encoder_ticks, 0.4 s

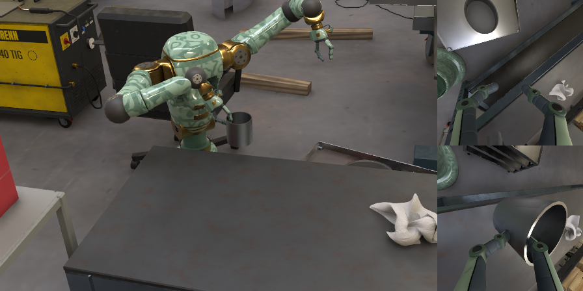R joints 102 46 -74 123 -94 78 -147, 397 -52 1005, 38 36 -85, 61 60 52, 0, tips 0 -3 94, 0 4 97. L joints 15 112 19 108 -73 87 34, 356 349 1103, 41 7 -91, 90 16 41, 28, tips 0 19 96, 0 -19 96. Torso joints 296. Camera 1826 -772 1898, -77 37 -52, 47 88 -7
3204,2577,1206,3444,975,2934,381,0,0,-3,94,0,4,97,2216,3326,2269,3278,1218,3036,2429,28,0,19,96,0,-19,96,296

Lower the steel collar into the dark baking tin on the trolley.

3210,2472,1203,3475,1012,2898,336,0,0,21,75,0,-32,52,2142,3351,2337,3280,1304,2993,2274,28,0,19,96,0,-19,96,296
